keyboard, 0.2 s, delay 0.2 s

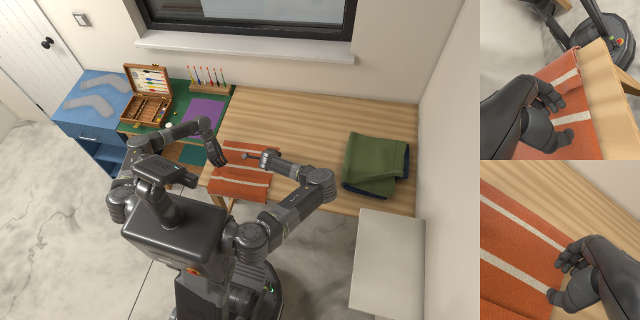R -71 1348 840, -11 99 0, 25 3 97, 33, tips 14 23 124, 21 71 125, 4 71 125, -13 72 122, -28 74 110. L -309 1349 892, 24 95 19, -8 -17 98, 34, tips 15 -22 124, 21 -71 125, 4 -71 125, -12 -72 122, -28 -73 109. Base. Camera 1401, -13 83 54, 99 15 0

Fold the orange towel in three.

R> w1 L> r2 w1 q4 j1
